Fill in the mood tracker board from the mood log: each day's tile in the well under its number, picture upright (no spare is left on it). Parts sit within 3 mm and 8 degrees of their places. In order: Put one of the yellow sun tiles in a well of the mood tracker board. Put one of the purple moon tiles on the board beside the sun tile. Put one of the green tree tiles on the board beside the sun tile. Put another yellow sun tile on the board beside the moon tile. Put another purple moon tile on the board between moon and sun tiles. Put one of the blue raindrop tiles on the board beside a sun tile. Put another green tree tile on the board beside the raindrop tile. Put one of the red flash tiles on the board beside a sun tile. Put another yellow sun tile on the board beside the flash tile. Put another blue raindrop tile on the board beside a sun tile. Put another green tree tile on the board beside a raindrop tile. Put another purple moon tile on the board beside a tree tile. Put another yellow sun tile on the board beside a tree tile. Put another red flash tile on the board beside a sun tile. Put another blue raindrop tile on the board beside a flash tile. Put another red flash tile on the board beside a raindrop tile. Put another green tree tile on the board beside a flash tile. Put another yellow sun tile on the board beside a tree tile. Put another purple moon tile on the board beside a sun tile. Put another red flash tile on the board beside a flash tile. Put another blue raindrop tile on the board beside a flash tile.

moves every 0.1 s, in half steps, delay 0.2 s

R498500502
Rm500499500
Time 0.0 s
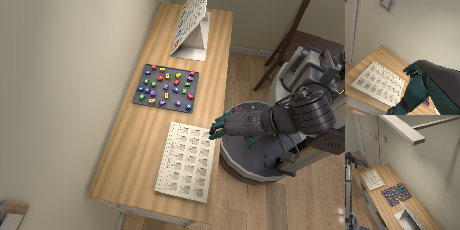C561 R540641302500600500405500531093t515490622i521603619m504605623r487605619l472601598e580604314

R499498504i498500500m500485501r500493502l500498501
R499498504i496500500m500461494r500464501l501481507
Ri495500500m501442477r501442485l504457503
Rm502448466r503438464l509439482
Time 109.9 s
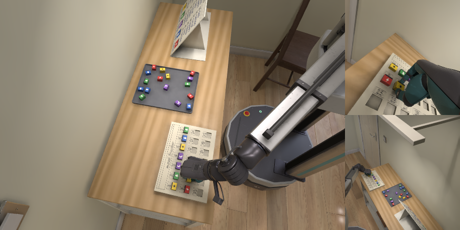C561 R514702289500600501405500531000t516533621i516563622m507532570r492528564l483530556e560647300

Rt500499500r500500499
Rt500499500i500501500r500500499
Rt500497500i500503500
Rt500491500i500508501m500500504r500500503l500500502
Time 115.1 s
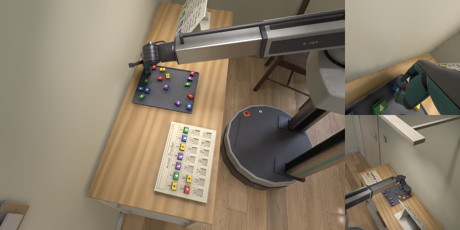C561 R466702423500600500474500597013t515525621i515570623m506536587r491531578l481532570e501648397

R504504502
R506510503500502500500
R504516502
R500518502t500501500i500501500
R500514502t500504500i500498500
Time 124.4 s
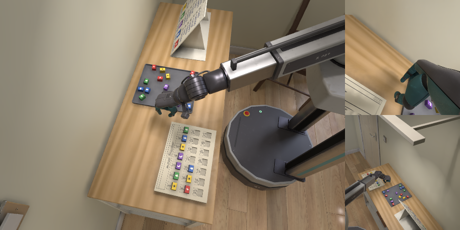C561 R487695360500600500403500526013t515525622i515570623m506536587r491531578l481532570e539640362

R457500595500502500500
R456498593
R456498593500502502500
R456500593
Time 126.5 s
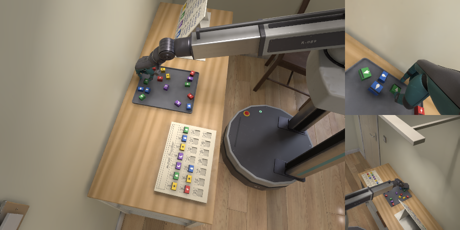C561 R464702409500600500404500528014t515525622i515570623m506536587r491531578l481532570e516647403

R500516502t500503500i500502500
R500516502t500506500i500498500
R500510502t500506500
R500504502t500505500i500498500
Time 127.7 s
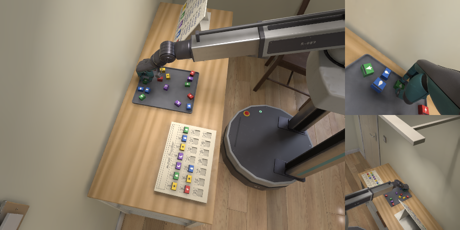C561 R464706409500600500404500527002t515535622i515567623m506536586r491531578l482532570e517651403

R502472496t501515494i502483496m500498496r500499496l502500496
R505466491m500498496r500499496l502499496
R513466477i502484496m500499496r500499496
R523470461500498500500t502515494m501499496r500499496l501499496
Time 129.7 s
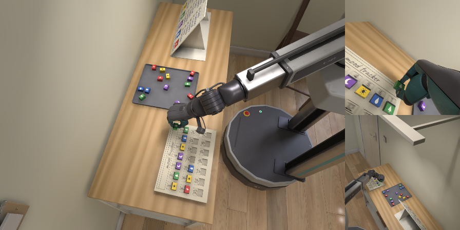C561 R503694338500600501403500524000t515535622i515564623m507532570r492529565l483531557e552639347

R543506417
R537512428
R532518442498498500500
R524520455
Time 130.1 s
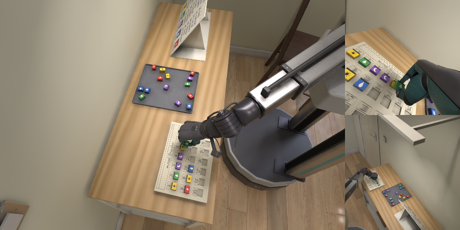C561 R513695319500600502403500523000t515535622i515564623m507532570r492529565l483531557e561640330

R516518470
R510516481
R505510493
R500506498
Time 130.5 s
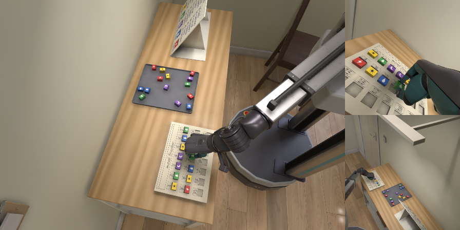C561 R518699309500600501403500523000t515535622i515564623m507532570r492529565l483531557e565643322

hold
hold
Rt503516495r499500498
hold
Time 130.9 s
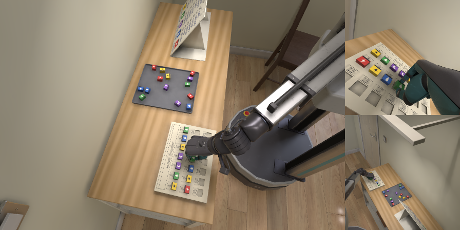C561 R518700308500600501403500522000t515535622i515564623m507532570r492529565l483531557e566645320

hold
hold
R500502502500500502500
R500506502499502504500
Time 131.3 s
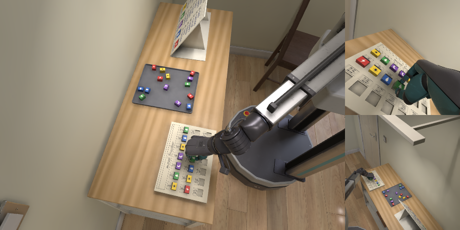C561 R518700308500600501403500522000t516534623i515564622m507532570r492529564l483531557e566644320

R500508502
R500508502t501513495i501490498r500500499
R498508502t500504499i500497500
R498508502t500499500i500501500r499500500l500500499
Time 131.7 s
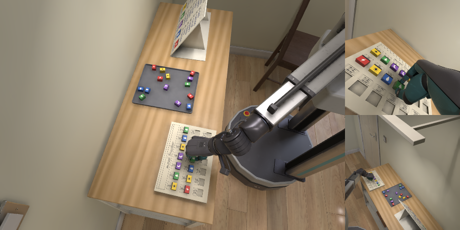C561 R519702308498600501403498523000t516534623i515564622m507532570r492529564l483531557e567646320

R500506502r499500500l499500500
Rt500499500r500500499l500500501
Ri500501500r501500500l501500501
Rt500497500i499502500l501500500
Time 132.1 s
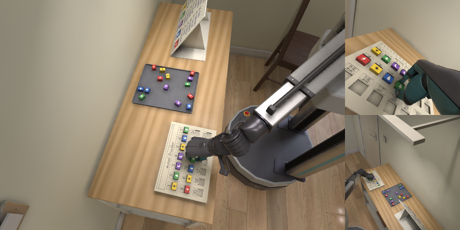C561 R519703308498600501403498523001t516533623i515566623m507532570r491528564l482531556e567647320

Rt500491499i499507500m500500504r500500503l500500502
Rt500486499i500509500m500501507r500499505l500500508
Rt500487499i500507500m500500509r499502509l500500506
Rt499495500i500502500m499503510l500501509
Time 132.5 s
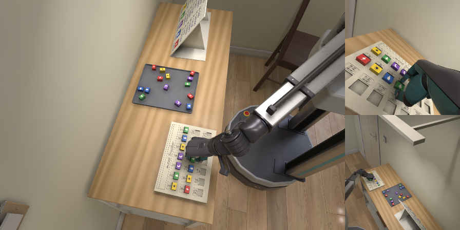C561 R519703308498600501403498523008t516528622i515570623m507532572r492528566l482531557e567647320

R498496504m499502506r499501504
R498486504t500502500m499502505r500501503l500502507
R499478506500498500500m500501503r500501503l500501504
R499474510500492500500m500501503
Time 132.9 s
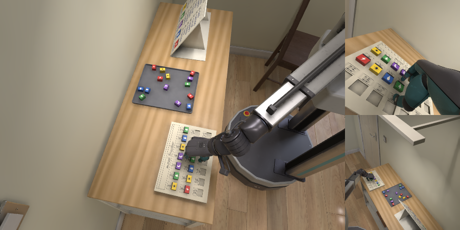C561 R518703308498600501403498523020t515520622i515574623m506534582r491530575l482531567e567647320

R493474521500484500500t500504500i500498500m500502503r500501502l500501502
R489478539500472500500i500496500
R486482561498464498500t499500500i500499500
R484486579498464498500t500504499i500495500m500500499r500499499l501500500
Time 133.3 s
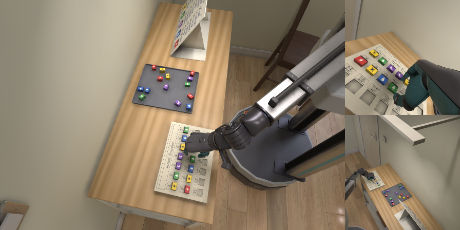C561 R518697311498600501401498514017t515522622i515573623m506536585r492531578l482532570e567643324

R480492592498464500500t500501500i500501500m500500501r500500499l501500500
R479496602500462500500t500502500i500499500
R478498606500462500500t501508499i501493499m500499499r500499497l501500499
R476500608500464500500t500500501i500499500m500500501r499500500l500500501
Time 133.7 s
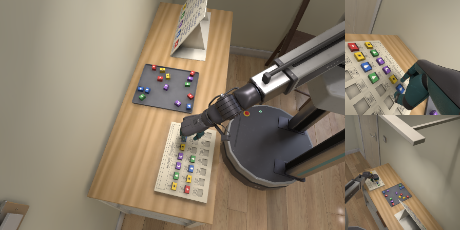C561 R514695329499600500401499486013t515525621i515570623m506536586r492531578l482532570e564640344

R476500608500464500500t500505499i500494499m500500498r500499499l500500499
R476500606500462500500t499496501i499504501m500501501r500500501l500500501
R479506602500462500500
R480518592500462500500
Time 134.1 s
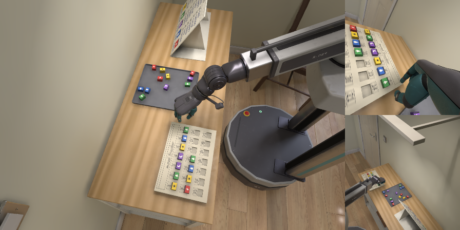C561 R509695352499600500409499460008t515529621i515566622m506536586r491531578l482532569e558640369

R482524578502462498500t500498500i500501500
R486522565502464498500
R490516549500468500500
R494514533500476500500
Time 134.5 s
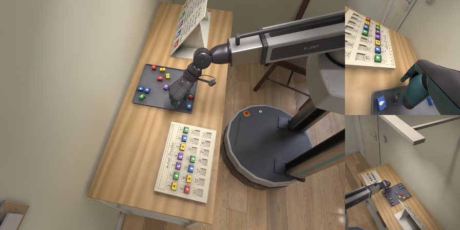C561 R505699370500600500424500435013t515525622i515570623m506537587r491531578l482532570e550642390

R495512520500486500500
R497508510
R499504504500498498500
hold
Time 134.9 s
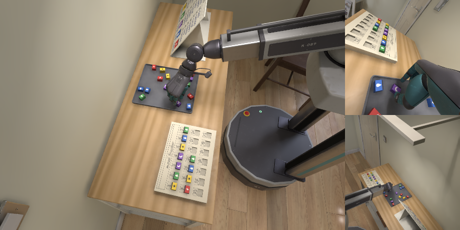C561 R504702376499600500435499424014t515525622i515570623m506537587r491531578l482532570e544645399

R500500502
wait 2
R498504502
R498512502500498500500
R500516502
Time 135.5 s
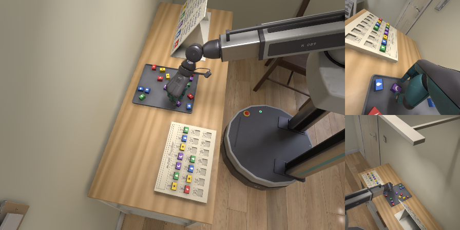C561 R504702376500600500435500424014t515525622i515570623m506537587r491531578l482532570e543646399

R500518502t500502500i500498500
R500514502t500505500i500495500
R500508502
R500504502t500505500i501495499
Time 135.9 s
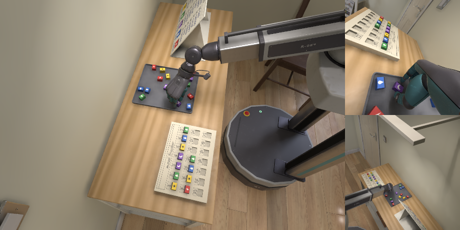C561 R504706376500600500436500423011t515527622i515568623m506537587r491531578l482532570e543649399

Rt500504500i501495499
Rt500504500i500497500
Rt500501499i499503500
Rt501507497i500497499m500499498r500500498l501500499
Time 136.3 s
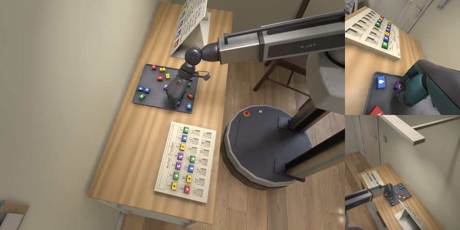C561 R504706376500600500436500423005t515531622i516563622m506537587r491531578l482532570e543650399

Rt502512496i502490498m500498496r500499496l501499496
R498498502t501513495i502487497m500498496l502499496
R500490502t501512496m500498496r500499496l502499496
R500482502i502487497m500498496r500499496l502500496
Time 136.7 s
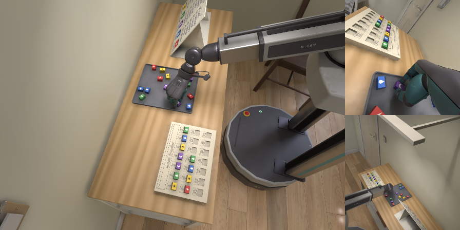C561 R504706376500600500436500423001t515534621i516564622m506535584r492531576l482532568e543650399

R500472498500506500500m500498496r500499496l501499496
R503468490500512500500m500499496r500499496l501499496
R507468477500522500500i501488497m500499496r500499496l500499496
R511468461500532502500m500499496r500499496
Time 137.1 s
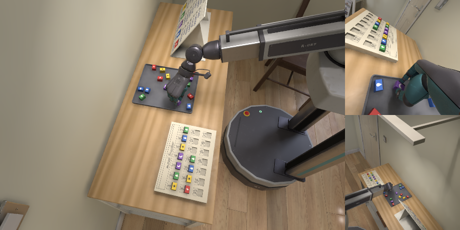C561 R504702376500600500433500426000t515534621i516564622m506533580r492529572l484531563e543646398

R515474445500536502500m500499496r500499496
R519482430500538500500m501499496r500499496l500501498
R522488420500538500500
R525490415500536500500m500500496r500500497
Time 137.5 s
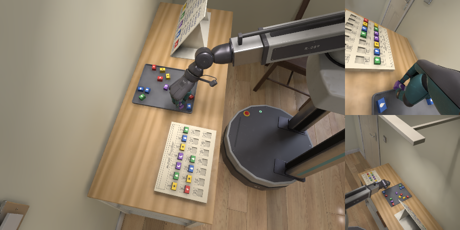C561 R507696366500600500418500443000t515534621i516564622m507532575r492528568l483530559e551641388

R525494415500536500500
R523498414500536500500
R523500412500536502500m500500498r500501498
R525502413500538500500
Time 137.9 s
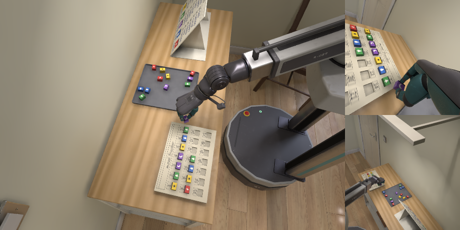C561 R512694347500600501405500468000t515534621i516564622m507532571r492528566l483531557e560639368

R522506420498538500500
R519514430498538500500
R515520443500536500500
R512520457500534500500
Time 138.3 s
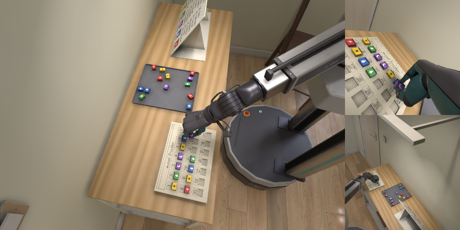C561 R517695328500600501400500496000t515534621i516564622m507532570r492529565l483531557e566639347

R508518471500528500500
R504514482500520500500
R501510492
R500506498500504498500
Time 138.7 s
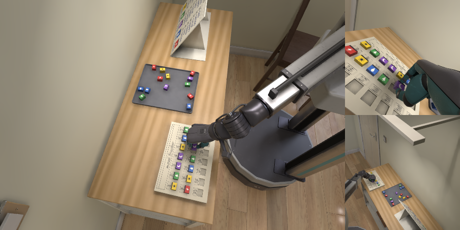C561 R520699319499600501402499519000t515534621i516564622m507532570r492529565l483531557e569643332

R500502500
hold
hold
R500504502498500504500
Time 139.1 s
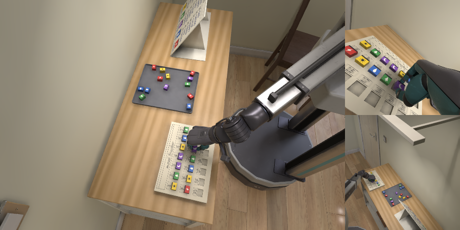C561 R520701318500600501403500522000t515534621i516564622m507532570r492529565l483531557e568644329

R500506502497500508500
R500508502
R500508502t501509497i501491498r500500498
R500508502t500503499i500497499r500500499
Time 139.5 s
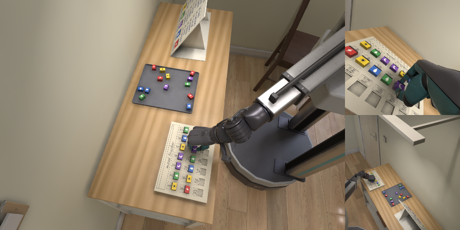C561 R520701318497600500403497522000t515534621i516564622m507532570r492529565l483531557e570646330

R498506502t500499500i500501500r500500501
Rr500500501
Rt500499500r499500500
R500500502t500499500i500501500r500500499
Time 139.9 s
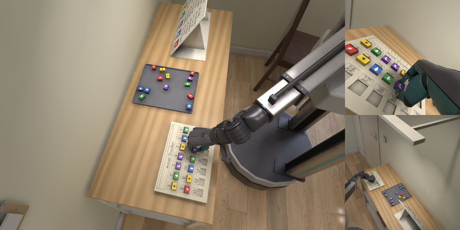C561 R520703318497600500403497522002t515532621i515565622m507532570r492529565l483531557e570647330

Rt500497500i500503500
Rt500491500i500508500m500500504r500500503l500500502
Rm500501507r500500505l499500505
Rt500493501m500500509r499502509
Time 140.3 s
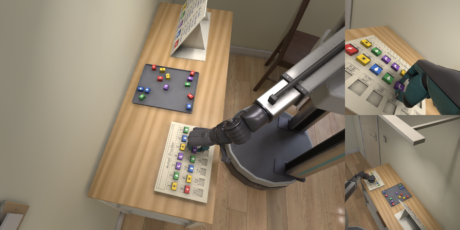C561 R520703318497600500403497522007t515529621i516568622m507532570r492529566l483531557e570647330

R499496504m499503510r499502508l500501510
R500486502m499502506r499502507l500501509
R498478504m500502505l500502507
R497476510m500501503r500501502l500501502
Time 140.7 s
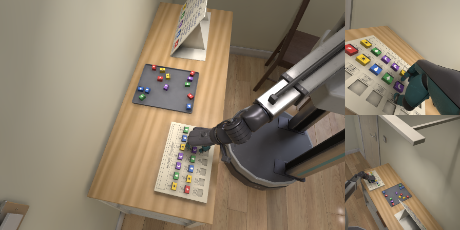C561 R520703318497600500403497522017t515522622i516573622m507533580r492530575l482531565e570647330

R493476521500498500500m500502505l500501502
R487478537500494500500t501504499m500502503
R481482554500492500500t501509498i500495500m500501500r500499497l500500499
R474486573500494500500t500499500i499501501m500500501r500500499l500500501
